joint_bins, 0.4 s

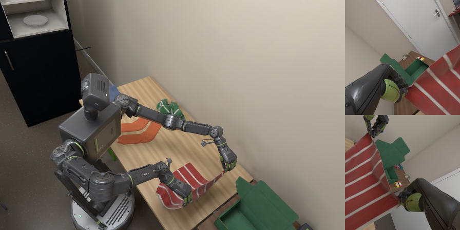R joints 116 16 -122 95 50 -58 82, 615 -40 1092, 36 -18 -92, 92 24 31, 0, tips 16 49 123, 23 55 127, 4 49 124, -13 47 121, -28 49 110. L joints 69 23 -24 50 63 -59 -35, 744 238 1095, 36 -17 -92, -76 52 -39, 0, tips 16 -36 123, 21 -47 124, 4 -44 124, -12 -47 122, -27 -49 110. Torso joints 470. Base. Camera 654 -586 2217, -23 66 -72, 88 46 14

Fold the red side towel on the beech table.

108 128 122 107 107 142 128 0 128 128 128 128 128 128 128 128 128 128 128 128 128 128 128 146 103 133 59 139 155 80 0 128 126 127 128 130 127 128 128 128 128 128 128 128 128 128 128 128 128 128
